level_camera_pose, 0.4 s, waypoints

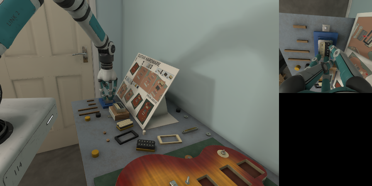R -163 368 834, -1 100 1, 91 1 -42, 35, tips 0 26 130, 24 -2 155, 14 21 155, -13 23 156, -27 1 155. Camera 428, 2 39 92, 100 -4 0
R459592459499600501591501458035t500500500i500500500m500500500r500500500l500500500

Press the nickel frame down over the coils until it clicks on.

R459594458500600500591500458035i503496501l504495500
